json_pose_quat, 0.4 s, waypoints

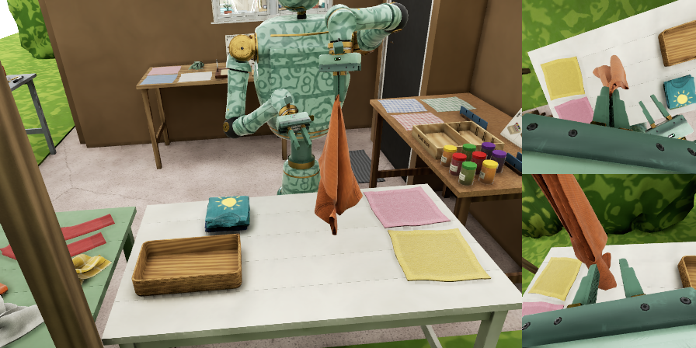R 463 -68 1174, 85 21 -47, 24 -97 0, 32. L 558 24 1361, 28 -4 -96, -49 -86 -11, 3. Base. Camera 1668 -267 1736, -88 4 -48, 7 100 -5
{"right": {"position": [0.463, -0.068, 1.174], "rotation": [0.064, -0.852, -0.104, -0.509], "gripper": 0.032}, "left": {"position": [0.558, 0.024, 1.361], "rotation": [0.020, -0.955, 0.261, -0.139], "gripper": 0.003}, "base": [0.000, 0.000, 0.000]}

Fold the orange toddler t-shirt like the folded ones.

{"right": {"position": [0.467, -0.060, 1.170], "rotation": [0.047, -0.855, -0.083, -0.510], "gripper": 0.028}, "left": {"rotation": [0.020, -0.955, 0.260, -0.140], "gripper": 0.000}}
